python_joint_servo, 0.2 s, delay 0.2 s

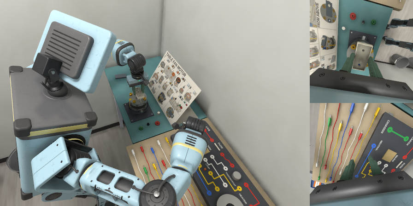R joints 139 58 -118 100 -77 84 -83, 497 -356 1012, -1 -1 -100, 86 52 -1, 42. L joints 128 26 -96 101 103 -88 157, 467 81 1044, 0 0 -100, -99 13 0, 40. Torso joints 440. Base. Camera 158 -608 1794, 35 56 -75, 87 -50 3
right.servo_j([2.430, 1.005, -2.055, 1.741, -1.347, 1.459, -1.450])
right.gripper.move(0.042)
left.servo_j([2.231, 0.451, -1.669, 1.765, 1.803, -1.539, 2.739])
left.gripper.move(0.040)
torso.move(0.440)
base.move(0.000, 0.000, 0.000)

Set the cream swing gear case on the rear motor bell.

left.servo_j([2.215, 0.439, -1.675, 1.765, 1.787, -1.525, 2.750])
left.gripper.move(0.030)
